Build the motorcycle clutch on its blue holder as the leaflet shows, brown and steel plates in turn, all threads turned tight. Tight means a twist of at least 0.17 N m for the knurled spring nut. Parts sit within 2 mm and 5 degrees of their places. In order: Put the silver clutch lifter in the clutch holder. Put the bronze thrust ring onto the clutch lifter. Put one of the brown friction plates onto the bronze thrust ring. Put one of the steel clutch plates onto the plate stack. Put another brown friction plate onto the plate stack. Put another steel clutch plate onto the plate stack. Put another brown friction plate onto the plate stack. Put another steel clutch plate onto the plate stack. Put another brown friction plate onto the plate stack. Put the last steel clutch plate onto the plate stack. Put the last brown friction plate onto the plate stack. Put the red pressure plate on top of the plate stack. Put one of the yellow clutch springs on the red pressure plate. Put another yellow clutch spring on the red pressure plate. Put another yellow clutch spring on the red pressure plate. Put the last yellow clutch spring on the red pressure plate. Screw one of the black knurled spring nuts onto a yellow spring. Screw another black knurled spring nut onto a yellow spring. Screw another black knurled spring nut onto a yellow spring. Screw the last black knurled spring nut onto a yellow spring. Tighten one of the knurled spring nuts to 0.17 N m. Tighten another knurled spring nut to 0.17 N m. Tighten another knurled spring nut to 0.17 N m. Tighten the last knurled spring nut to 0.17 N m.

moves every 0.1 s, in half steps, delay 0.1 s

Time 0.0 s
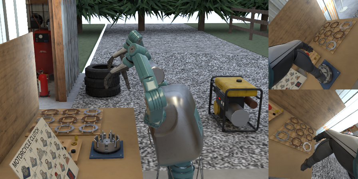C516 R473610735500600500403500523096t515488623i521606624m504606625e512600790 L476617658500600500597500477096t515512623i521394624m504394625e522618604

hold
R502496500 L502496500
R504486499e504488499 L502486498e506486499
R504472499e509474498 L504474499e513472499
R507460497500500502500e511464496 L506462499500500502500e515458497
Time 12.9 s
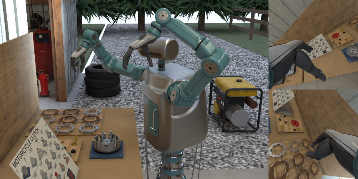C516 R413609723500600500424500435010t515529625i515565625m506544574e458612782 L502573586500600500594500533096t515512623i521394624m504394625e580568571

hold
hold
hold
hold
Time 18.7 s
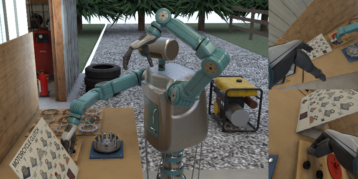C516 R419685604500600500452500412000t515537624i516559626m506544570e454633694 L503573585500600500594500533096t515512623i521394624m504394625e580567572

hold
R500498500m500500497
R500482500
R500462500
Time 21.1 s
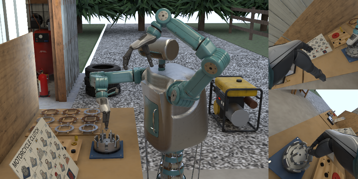C516 R462662634500600498516498401000t515537624i516559626m507545562e442624727 L503573585500600500594500533096t515512623i521394624m504394625e580567571

R500554503
R500552500
R500544500
R500532500
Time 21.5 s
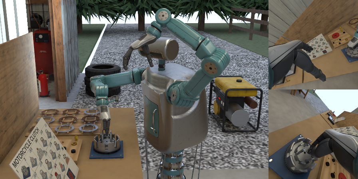C516 R462673634501600496516496401000t515537624i516559626m507545562e442632730 L503573585500600500594500533096t515512623i521394624m504394625e580567571

R500522500
R500518500
R500518500
R500512500
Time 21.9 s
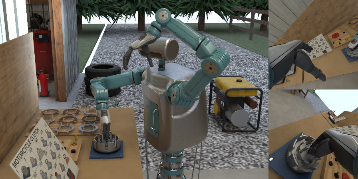C516 R462678634501600496516496401000t515537624i516559626m507545562e443635730 L503573585500600500594500533096t515512623i521394624m504394625e580567571

hold
hold
hold
Rt500504499i501495499
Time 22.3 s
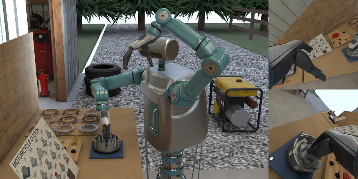C516 R462679634501600496516496401000t515537624i516559626m507545562e443636730 L503573585500600500594500533096t515512623i521394624m504394625e580567571

Rt501500500i500499500
Rt500499500i500501500
Rt500498500i500502500
Rt500498500i500502500
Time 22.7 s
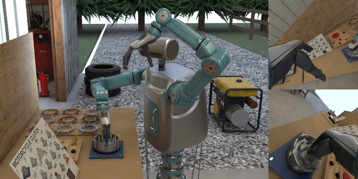C516 R462679634501600496516496401003t515535625i516560626m507545562e443636730 L503573585500600500594500533096t515512623i521394624m504394625e580567571

Rt500497500i500503500
Rm500500501
Rm500499505
Ri500500499m500499504
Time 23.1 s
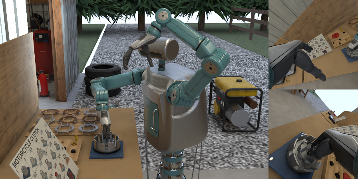C516 R462679634501600496516496401007t515532625i516563626m507545563e443636730 L503573585500600500594500533096t515512623i521394624m504394625e580567571

Rm500499507
hold
hold
R500490500m500500502
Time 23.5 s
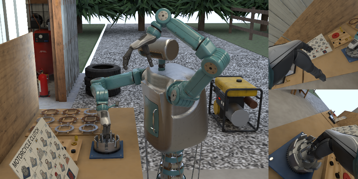C516 R462679634501600496516496401006t515532625i516563625m507544570e443636730 L503573585500600500594500533096t515512623i521394624m504394625e580567571

R500472500m499500502
R500456500m499500502
R500452500m500500502
R500452500m500500502
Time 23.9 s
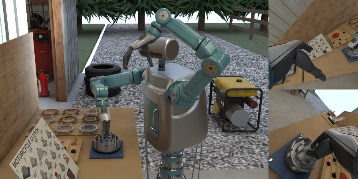C516 R462672634501600496516496401006t515532625i516563625m506543572e442633730 L503573585500600500594500533096t515512623i521394624m504394625e580567571

R500454500
R500464500
R500482500
hold
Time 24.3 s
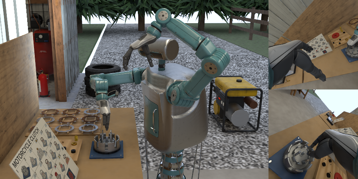C516 R462664635501600496516496401006t515532625i516563625m506543574e442628729 L503573585500600500594500533096t515512623i521394624m504394625e580567571

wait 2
Rt500498500i499502501
Rt500489502i499512503
Rt500474502i499527502
Rt500466500i499535498
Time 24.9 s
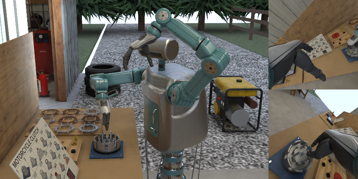C516 R462663634501600496516496401016t515526626i515571628m506543574e442628729 L503573585500600500594500533096t515512623i521394624m504394625e580567571

Rt500467497i500530496
Rt500479496i501517496
hold
hold
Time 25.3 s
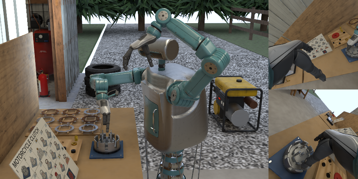C516 R462664634501600496516496401068t515490624i515603624m506543574e442628729 L503573585500600500594500533096t515512623i521394624m504394625e580567571

hold
R475498503500496500500t500506501i500494501
R449498506500492500500t500511501i500488500
R434502507501490501500t500513501i500490500e499496507
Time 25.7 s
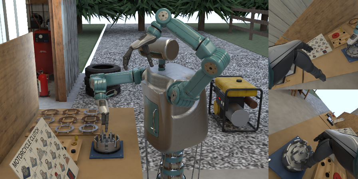C516 R459663635501600496518496402064t515492624i515598626m506543574e442628730 L503573585500600500594500533096t515512623i521394624m504394625e580567571

R432504506501488501500t500511498i500494498
R432508506501488501500t500510493i500493490
R435512506503488500500t500512484i500488482
R435518506501490501500t501510485i501490484
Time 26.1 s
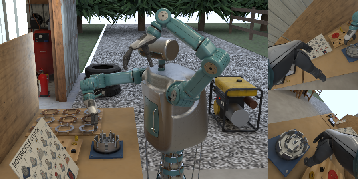C516 R444665636501600498526497404041t515507620i515584620m506543574e442628730 L503573585500600500594500533096t515512623i521394624m504394625e580568572

R435524506501490501500t501510489i501492491
R438530506501490501500t500501499i500500499
R442532504501490501500t500504498i500497499m500500498
R446538506501490501500t500502499i500498500m500500501
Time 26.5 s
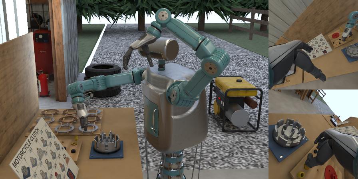C516 R431670637501600499534498406028t516517609i516576608m506543574e442631727 L503573585500600500594500533096t515512623i521394624m504394625e580568572

R448542504501492501500m500500501
R450544504501492501500t500501499
R459542504501492501500t500502499i500498499m500500499
R475526503t500501500i500499500m500501500
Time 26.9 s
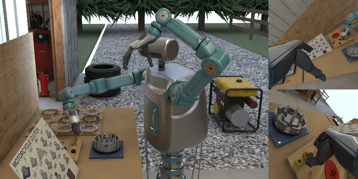C516 R420679638501600500540499408024t516519607i516573608m506543574e444634721 L503573585500600500594500533096t515512623i521394624m504394625e580568572

Ri500498500m500500499
R499500501t500502499i500497499m500500498
Rt500501500i500501500m500500501
R500504500m500500501
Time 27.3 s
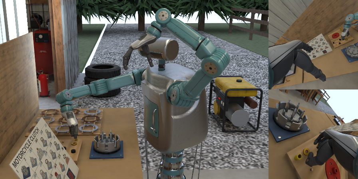C516 R418681639500600500541500409021t516521606i517571607m506544573e444635718 L503573585500600500594500533096t515512623i521394624m504394625e580568572

R499522499
R500542500t500499500
R500548500e504516499
R500540500e504512499
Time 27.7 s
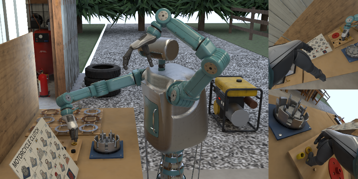C516 R418687639500600500541500409022t516521606i517573608m506544574e445637717 L503573585500600500594500533096t515512623i521394624m504394625e580568572

R500530500
R500522500
R500512500
hold
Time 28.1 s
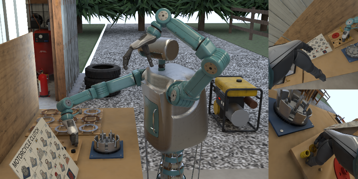C516 R418692639500600500541500409022t516521606i517573607m506544574e446639717 L503573585500600500594500533096t515512623i521394624m504394625e580568572

R499504501
hold
Rt501503500i500498501
Rt501505500i500496501
hold
Ri501495500
Rt500502500i500495500
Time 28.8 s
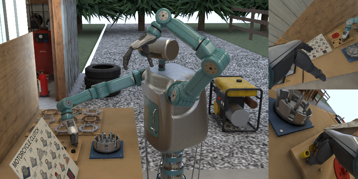C516 R418692638500600499541499409017t517524606i517570607m506544574e446640717 L503573585500600500594500533096t515512623i521394624m504394625e580568572

hold
Rt500498500i500500501
Rt500500499i500499500m500500499
Rt500502499i500498499m500500497
hold
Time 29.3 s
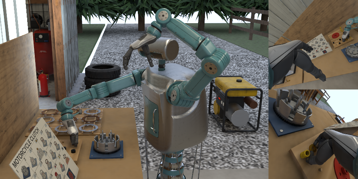C516 R418692639500600500541499409016t517524606i517567607m506544574e446640717 L503573585500600500594500533096t515512623i521394624m504394625e580568572

Rt500503500i500497500m500500497
Ri500496500m500500497
Rm500500497
Rt500503499m500500497
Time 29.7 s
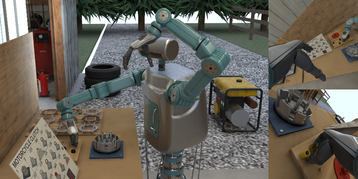C516 R418692639500600500541499409014t517526606i517566607m506544570e446640717 L503573585500600500594500533096t515512623i521394624m504394625e580568572

R499500501m500500497
R499484501
R499462501i501495499m500500497
R503446500
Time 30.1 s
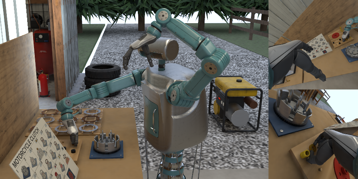C516 R418691639500600500541500409013t517527606i517567608m506544566e446639717 L503573585500600500594500533096t515512623i521394624m504394625e580568572

R508442497
R524436490500504500500
R541434485500506500500
R564434482500506500500m500501499e491470523
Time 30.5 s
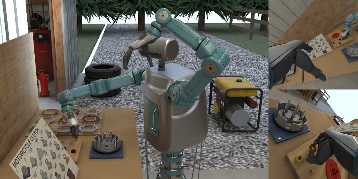C516 R420679638500600500540500408013t517527606i518566608m506544564e444634719 L503573585500600500594500533096t515512623i521394624m504394625e580568572

R583442482500506500500e491472523
R598464487500508500500e493484524
R605488492500508500500e496496521
R607500494500506497500e499502518
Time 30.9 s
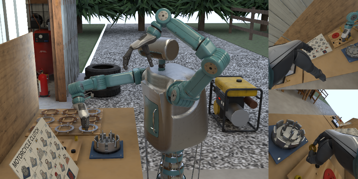C516 R437668634499600500535500406014t517527606i518566608m506545563e442629724 L503573585500600500594500533096t515512623i521394624m504394625e580568571

R605502497500506497500e499500510
R588504500e499498504
R564502502499502499500
R533500501
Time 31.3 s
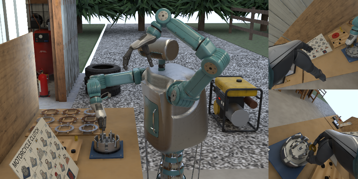C516 R458668634500600500531500405014t517527606i518566608m506545563e442629726 L503573585500600500594500533096t515512623i521394624m504394625e580568572

R511500500
hold
hold
R499516499496500501500
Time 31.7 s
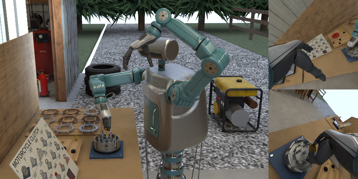C516 R462668634500600500531500405014t517527606i518566608m506545563e442629727 L503573585500600500594500533096t515512623i521394624m504394625e580568572

R497534500492500503500
R499548501494500503500
R499550501
R500540500
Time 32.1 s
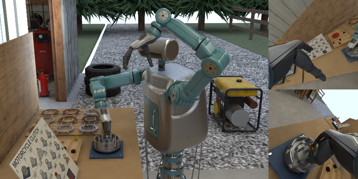C516 R462676634498600496531497405014t517527606i518566608m506545563e442633728 L503573585500600500594500533096t515512623i521394624m504394625e580568572

R500530500
R500526500
R500526500
R500518500
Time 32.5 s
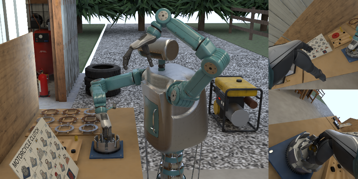C516 R462682634498600496531497405014t517527606i518566608m506545563e443637729 L503573585500600500594500533096t515512623i521394624m504394625e580568572

hold
hold
E498500
Rt500502500i501495497 E482501
E453503
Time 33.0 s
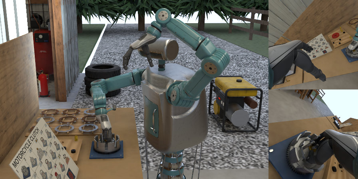C516 R462684634498600496531497405014t517527606i518566608m506545563e444638729 L503573585500600500594500533096t515512623i521394624m504394625e580568572

E419506
E391508
E378509
E383508
